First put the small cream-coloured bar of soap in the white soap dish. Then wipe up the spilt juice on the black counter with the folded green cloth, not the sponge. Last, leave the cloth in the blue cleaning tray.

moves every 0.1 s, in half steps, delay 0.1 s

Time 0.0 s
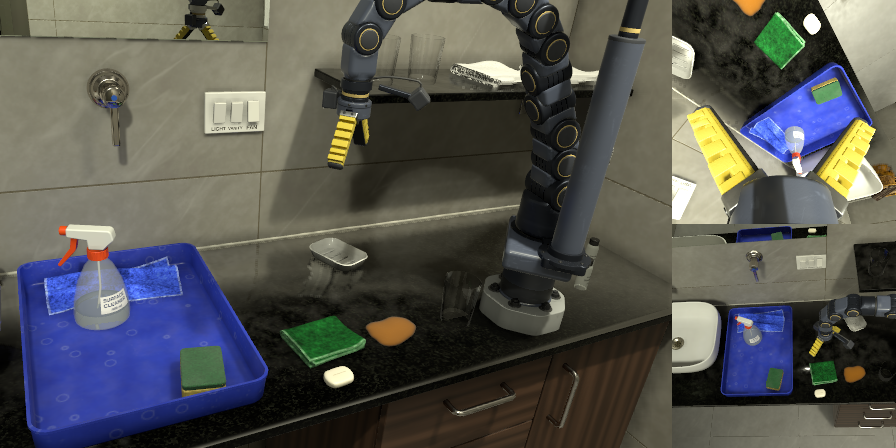C525 R512571467499600500468499405088e556508482

hold
R500512496500510500500
R501532490500528500500
R503550486502544500500
R505560484502552500472
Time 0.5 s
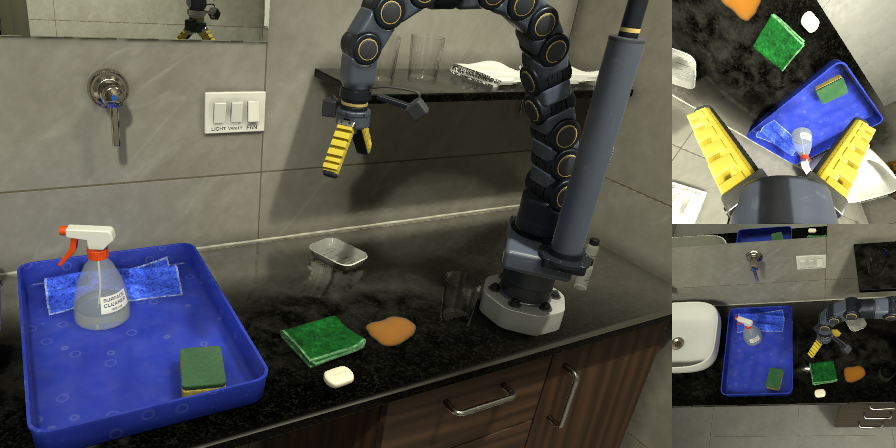C525 R513577465500600500451500413088e555510480

R503564480502556500500
R503568480502558500500
R503570482502560500500
R505568482500560500500
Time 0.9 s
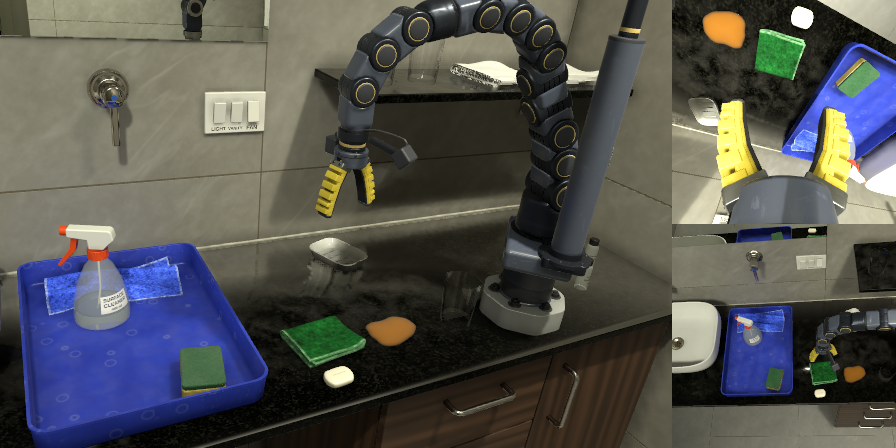C525 R513592461500600502419501441061e553518474

R505566480500560502500
R503566480500558502500
R505566482500558500500
R505568482500558500500
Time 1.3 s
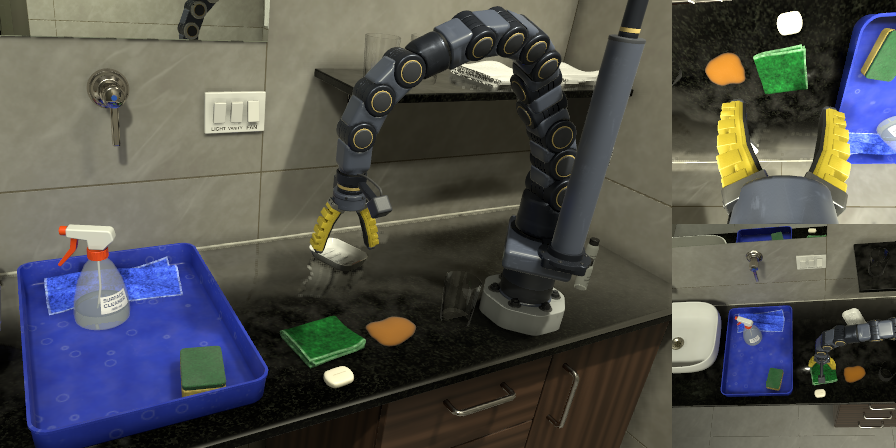C525 R514606456500600501402501481061e550527468

R507570482502560500500
R505572482500560500500
R505572482500558502500
R507570484500558502500
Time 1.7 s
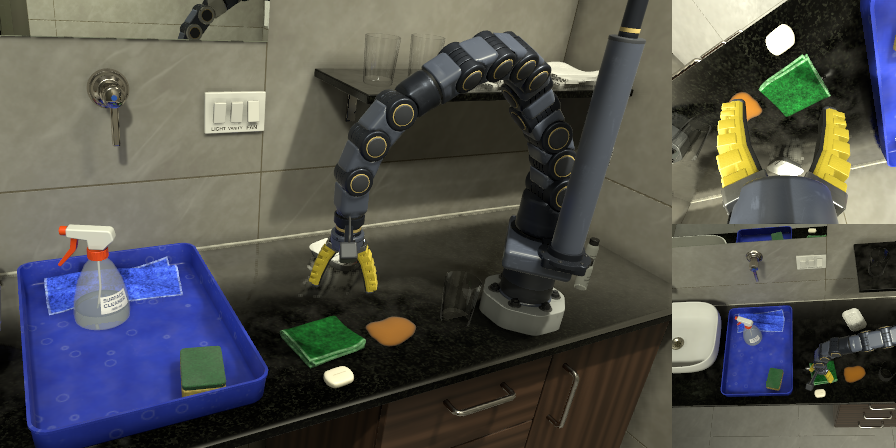C525 R515622452502600502403501524061e547538463

R505566482500558502500
R507568482500560500500
R509574483500558502500
R507580484500554504500
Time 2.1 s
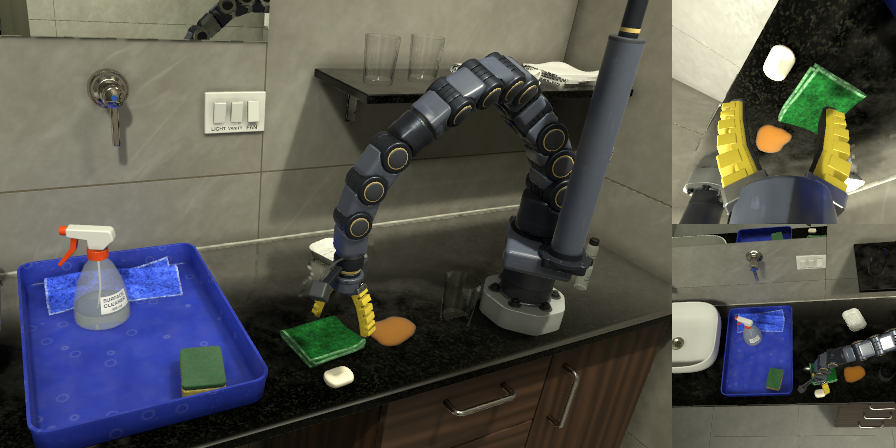C525 R516637448501600501422500563061e545550459

R507578488500542502500
R504564492498524502500
R500540496498510500500
hold
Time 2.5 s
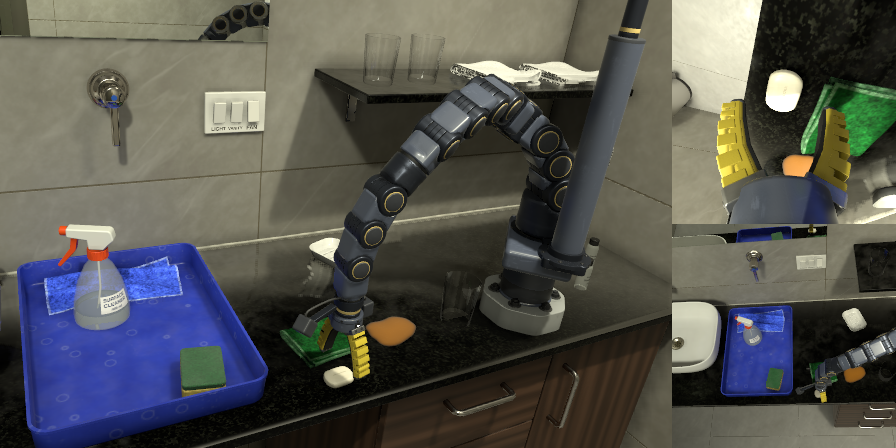C525 R517651446501600500437500578061e542561458

hold
hold
R500500500
R500504500500504502500
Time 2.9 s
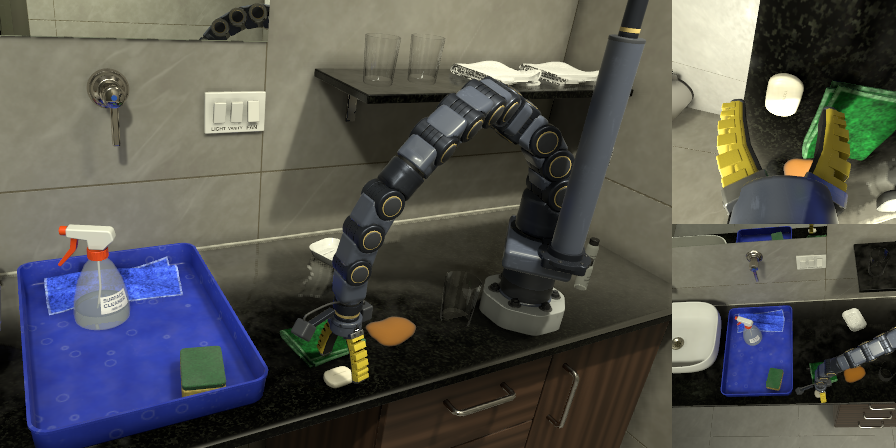C525 R517651446501600500437500578061e542561458

R498508498500510502500
R498510498500512500500
R498510498500510500493
R500512500500506500500
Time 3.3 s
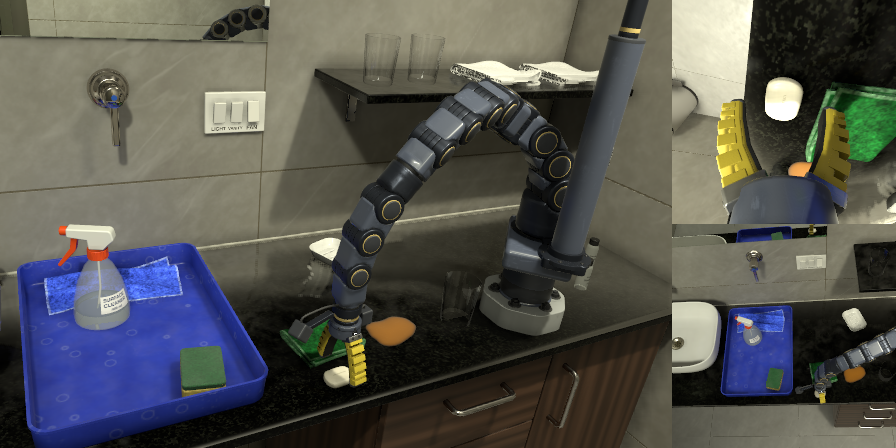C525 R517652446500600500443500582060e541562458

R502512500
R502512502e490504497
R500510502e488502495
R502508500
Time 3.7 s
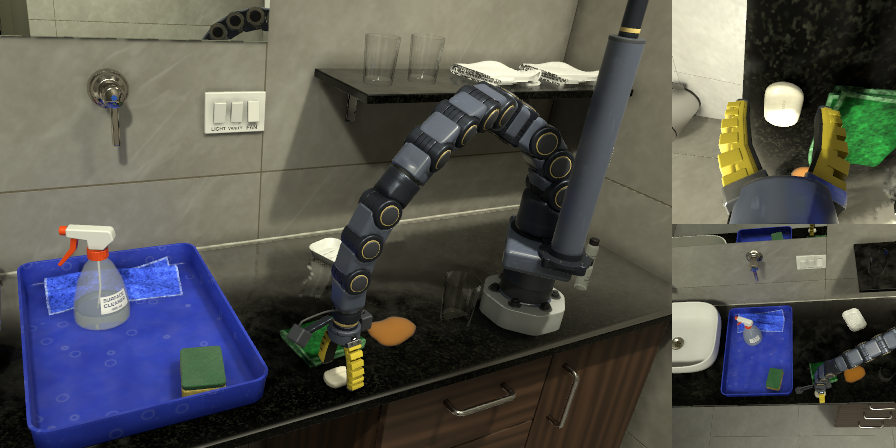C525 R517655446500600500444500583056e540564457

hold
hold
R500500500500500500493
R498502500500494500500
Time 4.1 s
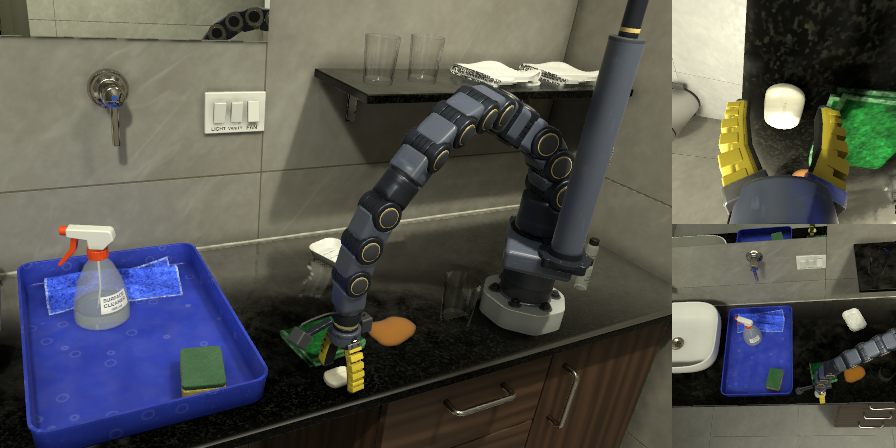C525 R517655446500600500444500583054e540564457

R498504498498486500500
R498506498498488500500
R500506498500494500500
R500508500
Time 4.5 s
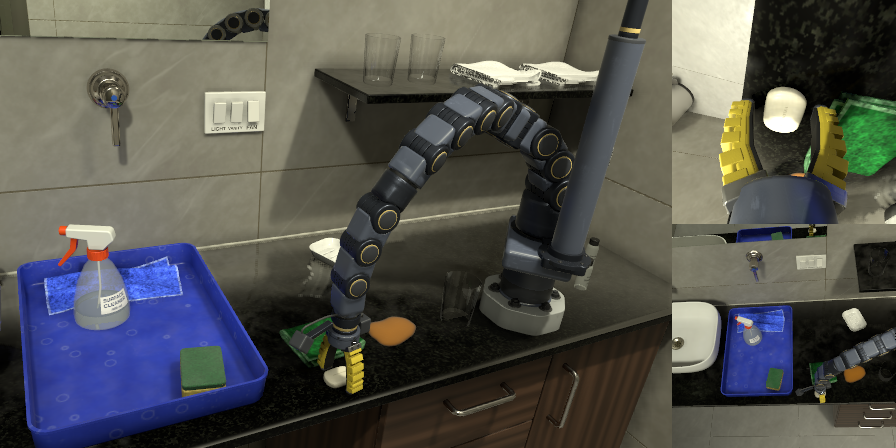C525 R517656446500600500438500578051e539565457

R500510500
R500500500500500500496
hold
hold
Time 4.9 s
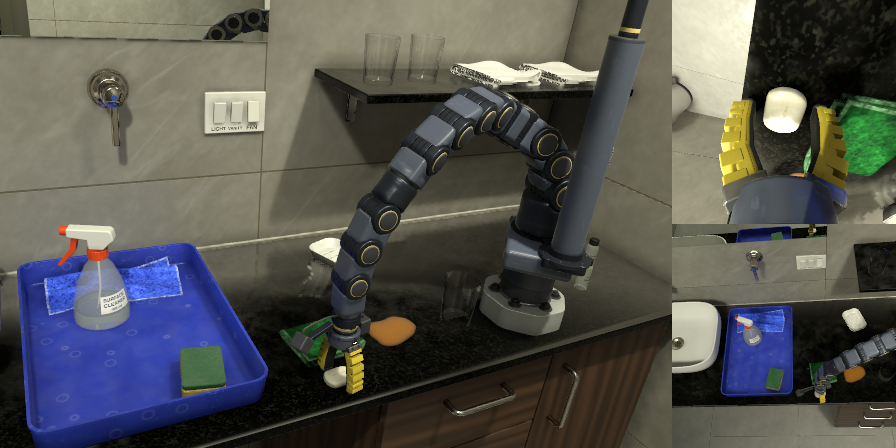C525 R517656446500600500438500578050e539565457

hold
hold
R500500500500500500496
R500500500500500500490
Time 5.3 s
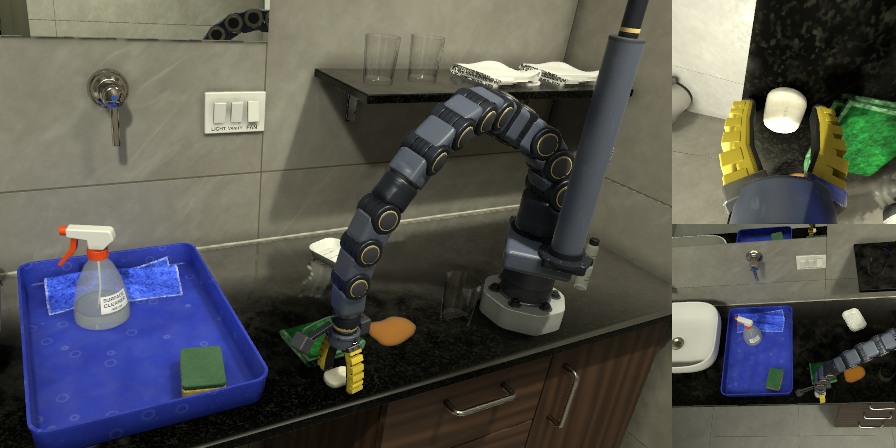C525 R517656446500600500438500578048e539565457

R500500500500500500482
R498502502
hold
hold
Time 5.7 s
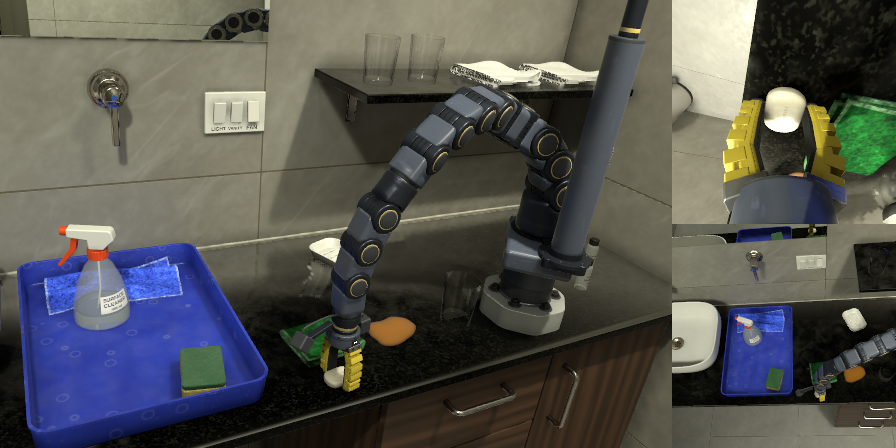C525 R517656446500600500438500578035e539564457

R500504502500500500495
hold
hold
R500500500
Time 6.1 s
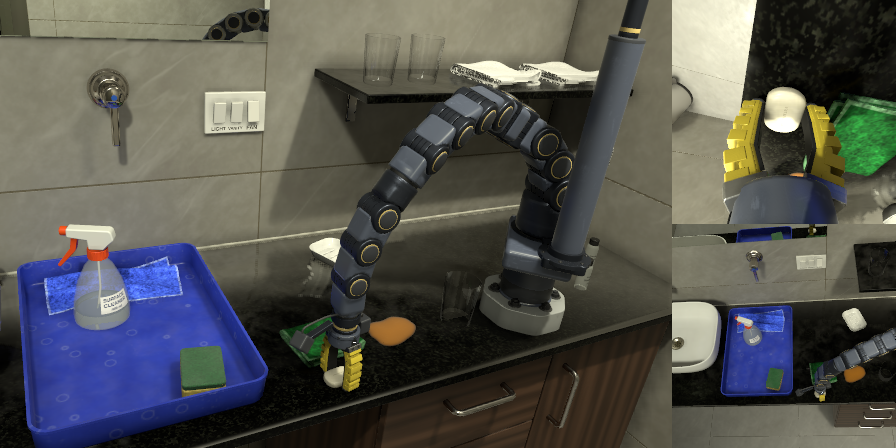C525 R517656446500600500438500578035e539564457

hold
hold
hold
hold
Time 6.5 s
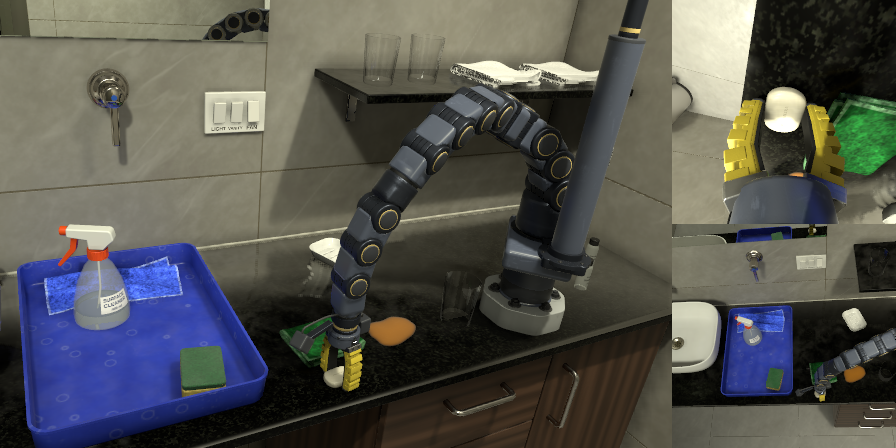C525 R517656446500600500438500578034e539564457

R499484514502498498500
R498464530506496494500
R497446550510494491500
R498438568511490487500
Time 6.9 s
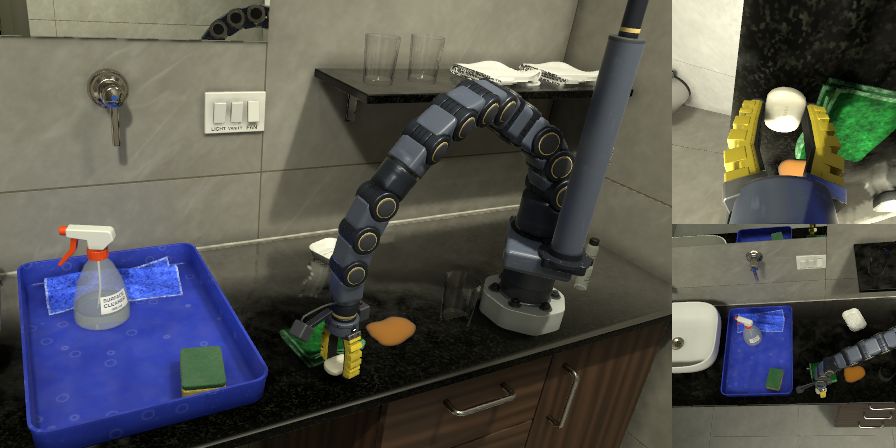C525 R516649452503600503436500577034e539558460

R499438580513488485500
R497446588515488485500
R498458596515488485500
R498468598515486485500
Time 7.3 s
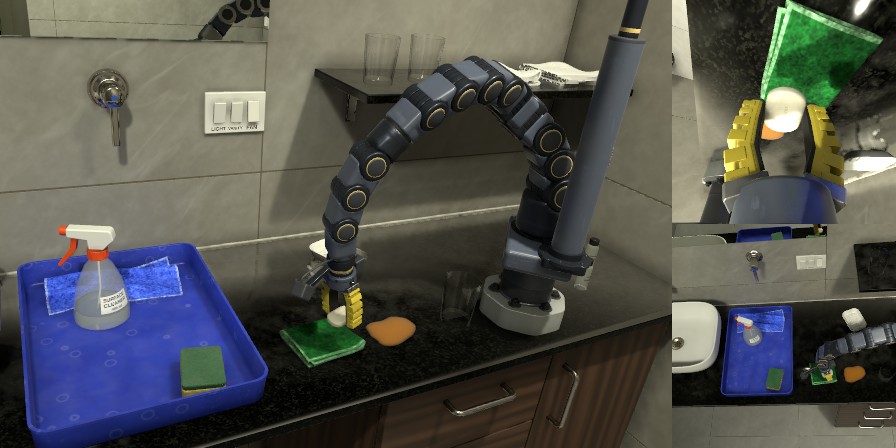C525 R516638471513598514429499571034e537549469

R500482600515486485500
R500490604517486485500
R502496604517484485500
R504500602517484485500
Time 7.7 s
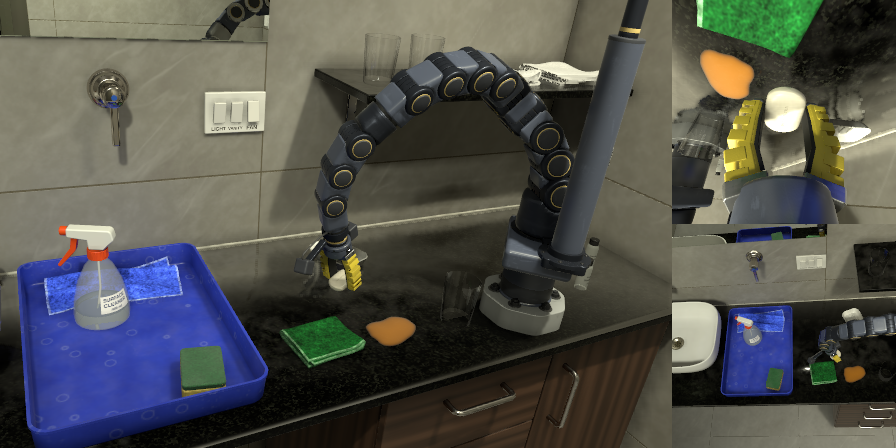C525 R516635493521594527422500562034e534548479

R502504604517486485500
R502506604519486487500
R502508602519486489500
R500508602519486489500
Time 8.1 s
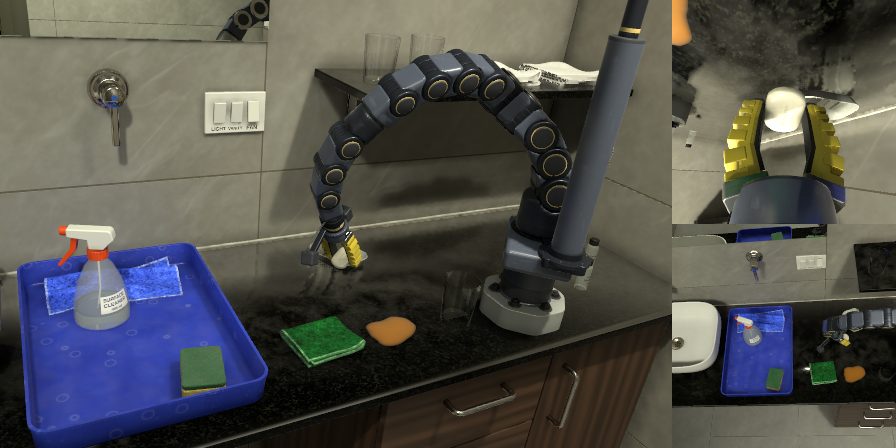C525 R517636515527586542416500554034e530553488

R500506604519486489500
R500506604521488489500
R500512602521490489500
R500518596521490491500
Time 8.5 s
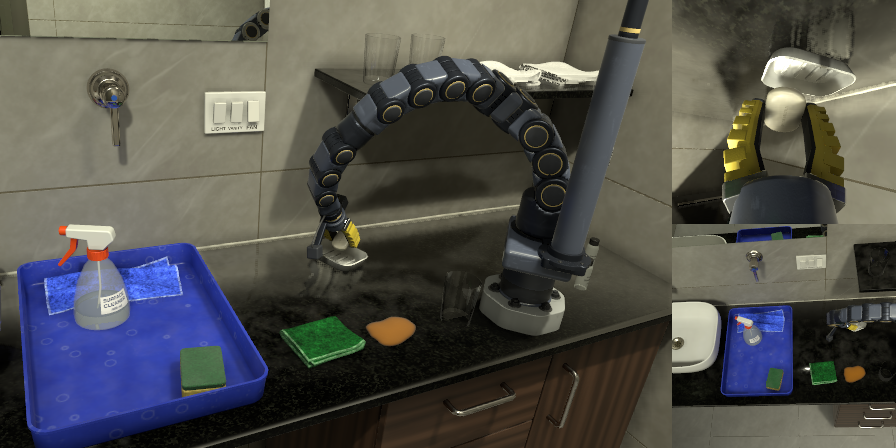C525 R517638538530576557411500546034e527559499

R500522576518492493500
R501524548512494495500
R499518524
hold
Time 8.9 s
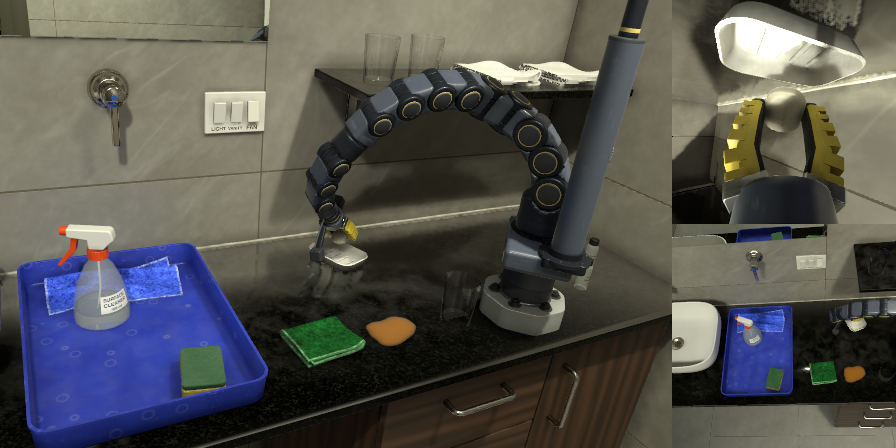C525 R517643549531570565409500542034e525567506

hold
hold
R500510498
R500520498
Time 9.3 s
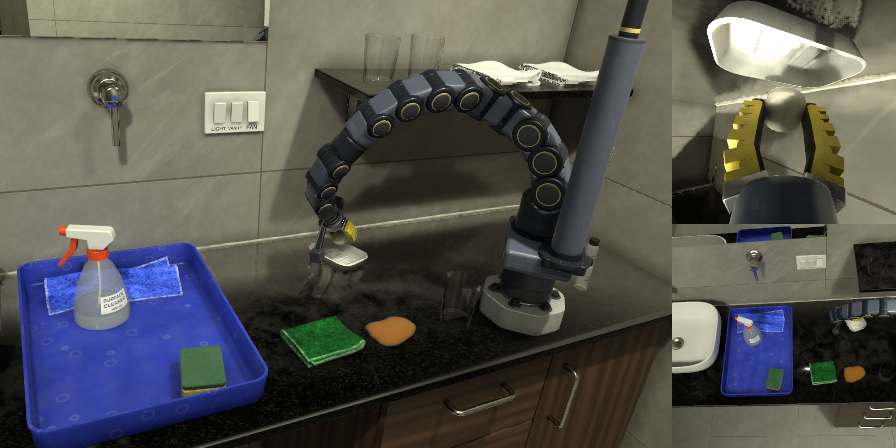C525 R517644549530570565409500542034e525567507

R500524500
R500524500
R502520500
R502516500500500500516
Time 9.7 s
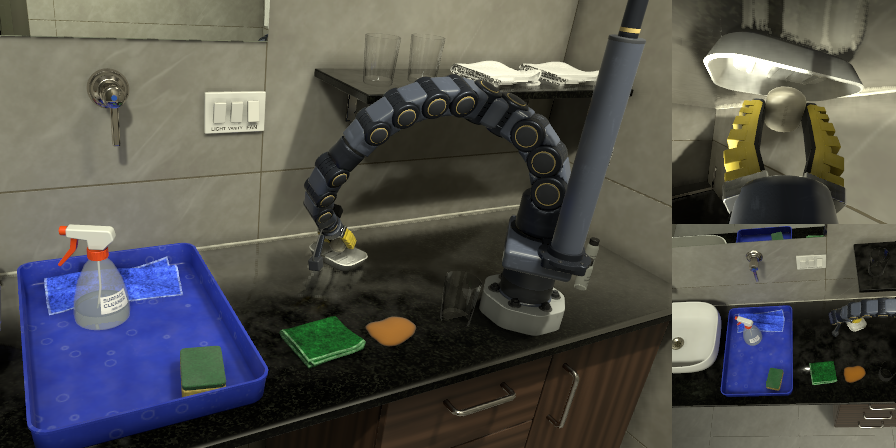C525 R517648549531570565409500543034e525572508

hold
hold
hold
hold
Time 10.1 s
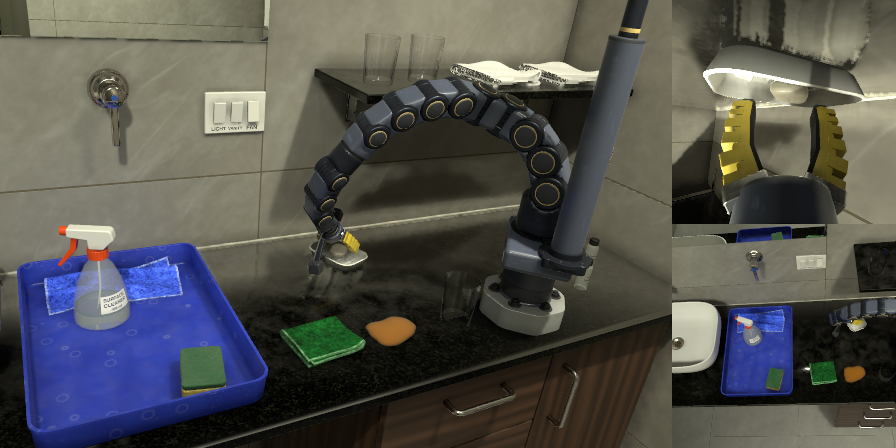C525 R517649549530570565410500543050e524572508

hold
R500476496
R499452486498502502500
R500444458492504504500
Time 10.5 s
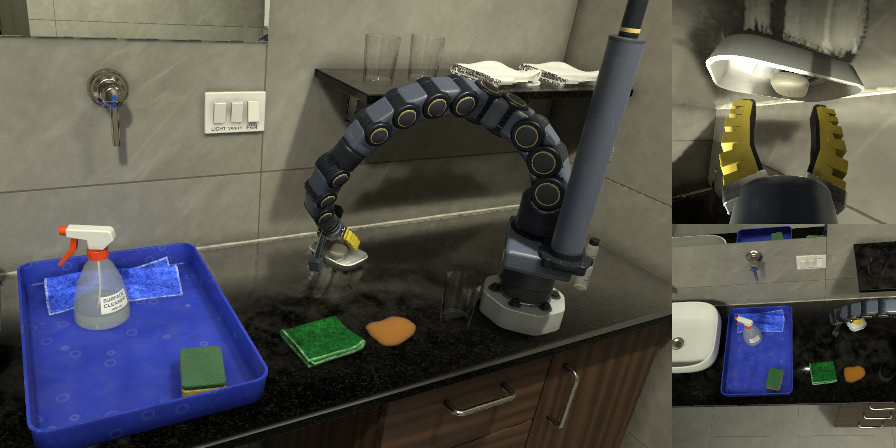C525 R517645548530570565410499543050e525568506

R498452432486508509516
R495474410481512513500
R494496402479516515500
R494506398477518515500
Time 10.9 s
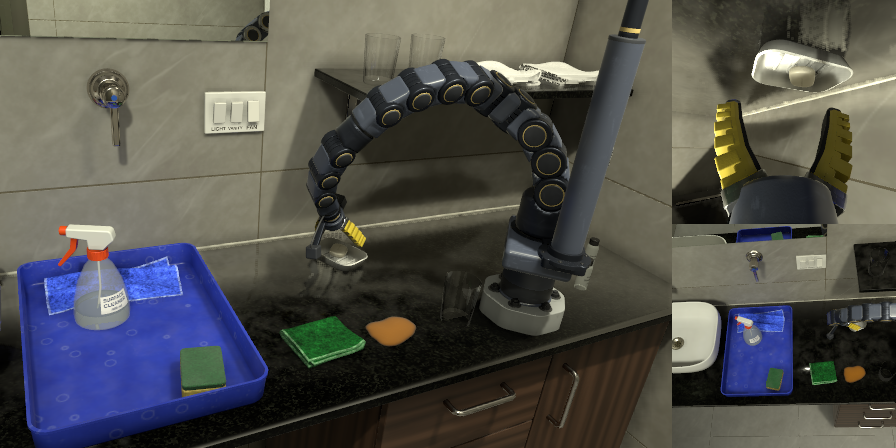C525 R516638531528580553414497550067e528558495

R492506398475520516500
R490502400473524518500
R488502399473526518500
R488504399475524518500
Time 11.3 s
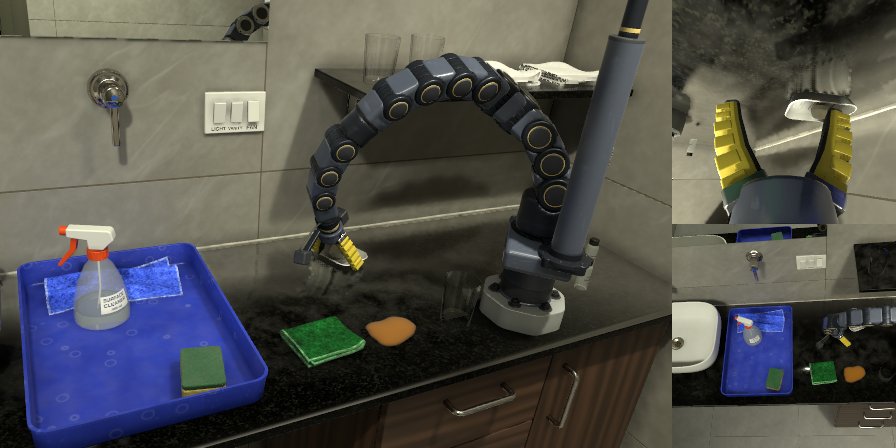C525 R514639509524592532423498564067e529553489

R490506398477522519500
R490510400477522521500
R488514401477522523500
R490518402479522523500
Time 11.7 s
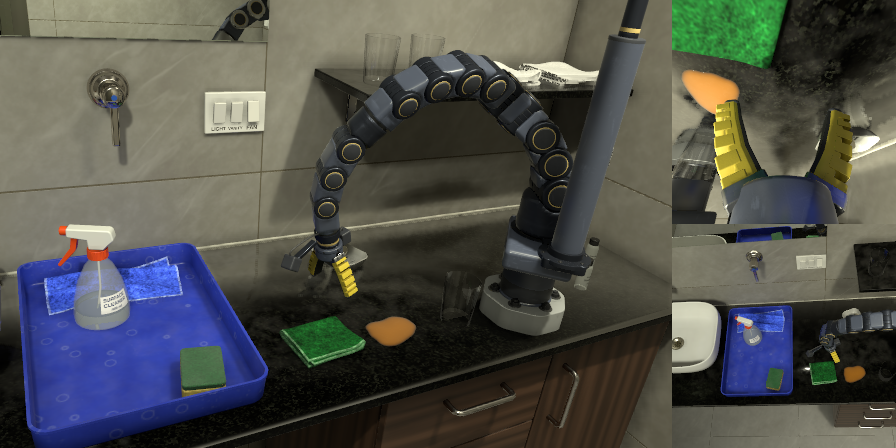C525 R512641487513598512435499576067e532551481

R493524408481520521500
R494530430485516517500
R497530456491510511500
R497520478
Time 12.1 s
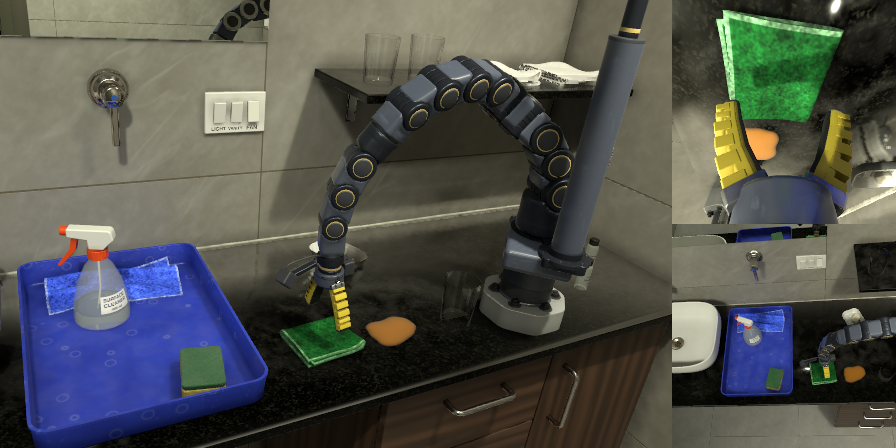C525 R510647472501600501445500583067e534555474

R500508492498502502500
hold
hold
R498502500
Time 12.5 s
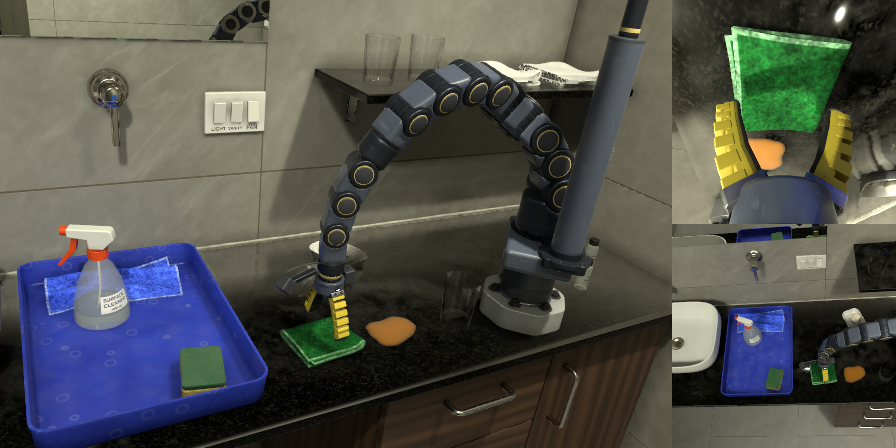C525 R510648471500600500446500584067e534556473

R498514500
R500530500
R500536500
R500534500
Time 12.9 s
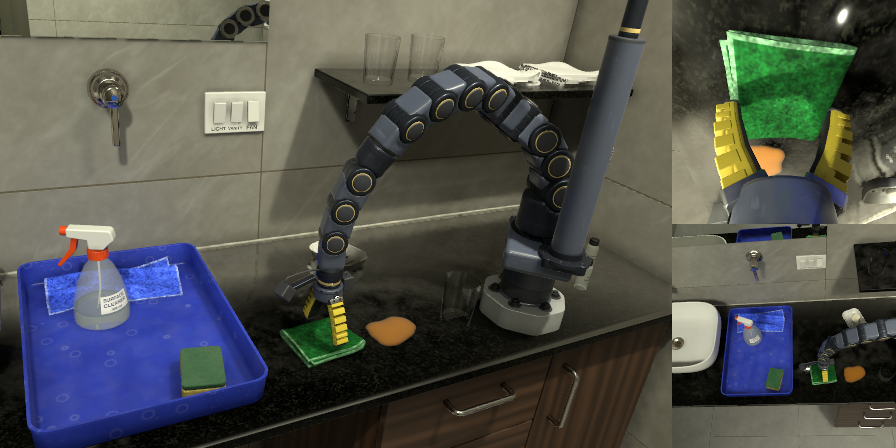C525 R510653470500600500446500584067e532560473

R500524500
R502514500
R502508500
R502506500500500500490
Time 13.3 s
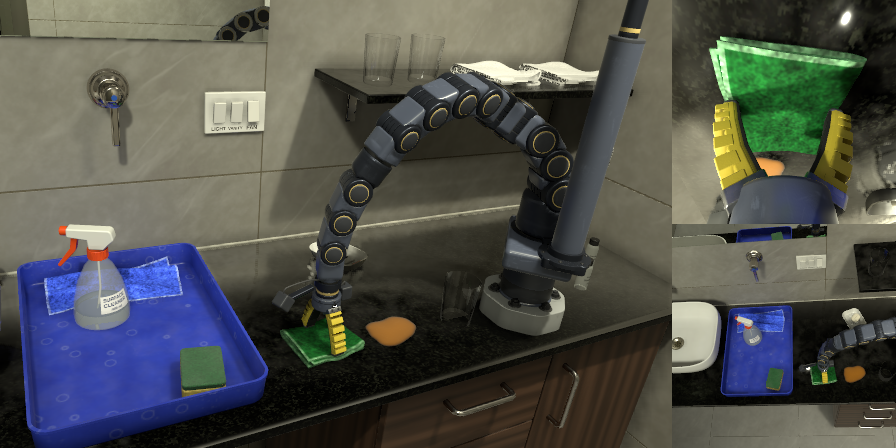C525 R510656470500600500446500584068e531563474

hold
hold
R504508502
R504508502502500500490
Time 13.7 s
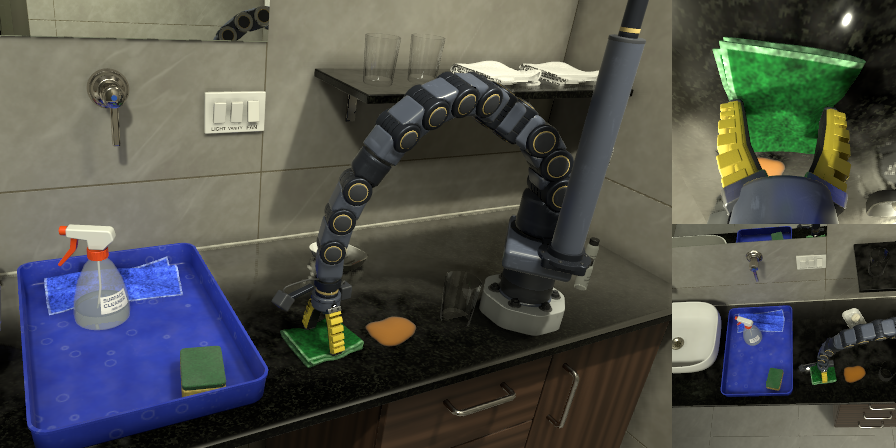C525 R510656470500600499446501584062e531562474

R504508502502500500490
R504508504504500500492
hold
R504508504504500502490
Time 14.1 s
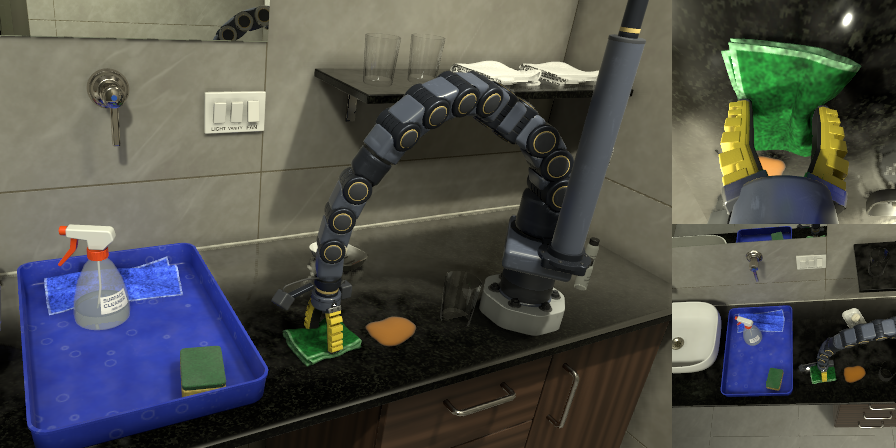C525 R510655470500600499446501584052e531562474

hold
hold
R504508504502500500500
R502506504502500500490
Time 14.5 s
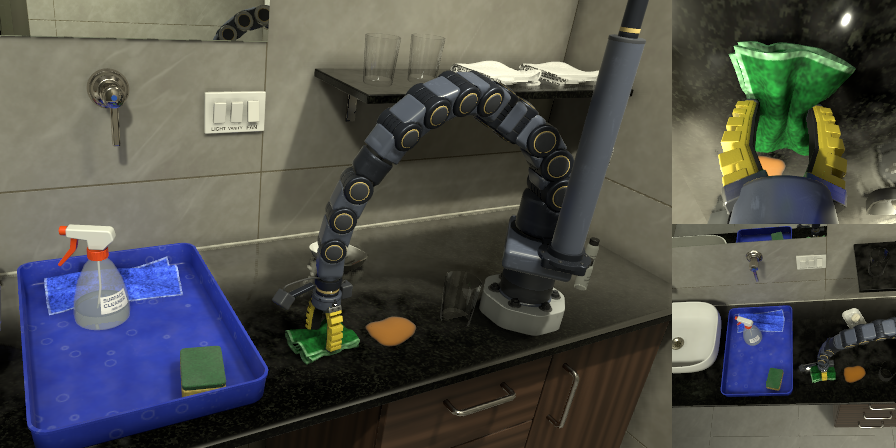C525 R510655470500600499446501584044e531562474

R502506502502500500490
R502508502502500500493
hold
R504506502502500500490
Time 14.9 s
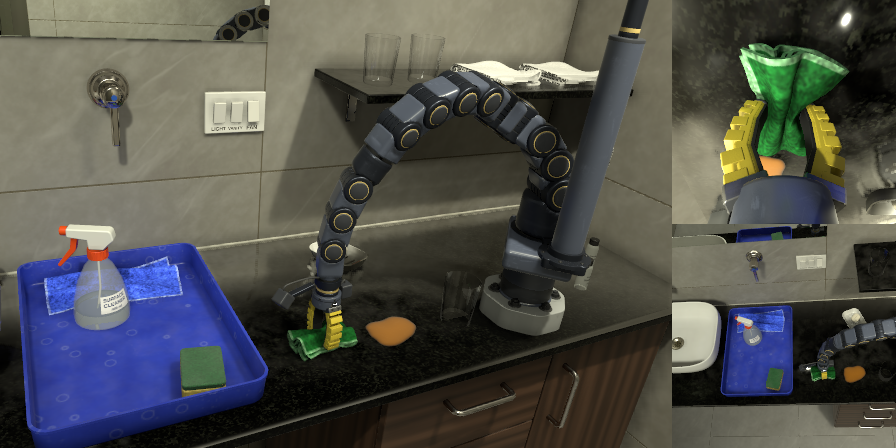C525 R510655470500600499446501584033e531562474

hold
hold
hold
R502506502502500500490
